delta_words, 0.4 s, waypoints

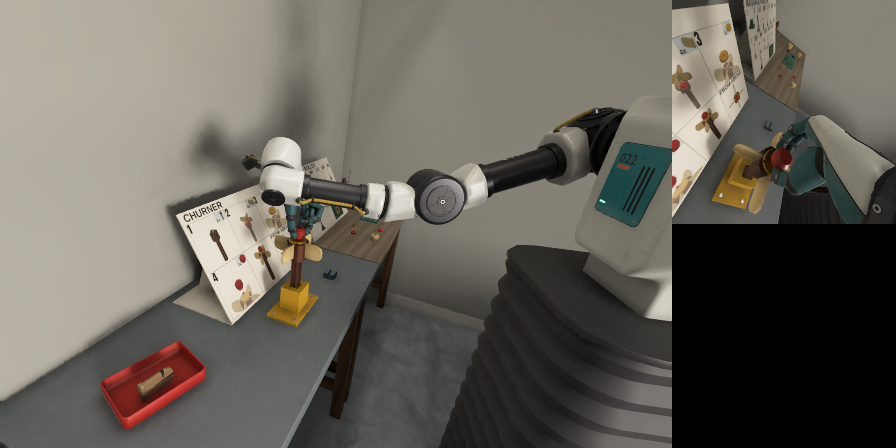R -59 328 717, -1 100 0, 48 0 88, 26, tips 13 26 124, 24 67 125, 6 67 125, -10 43 56, -22 42 51. Base. Camera 563, 4 38 92, 99 -11 0

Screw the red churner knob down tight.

R right 1 near 1 ccw 33 open 8t501496500i501504500m500505500r500499502l500499501 B500500500
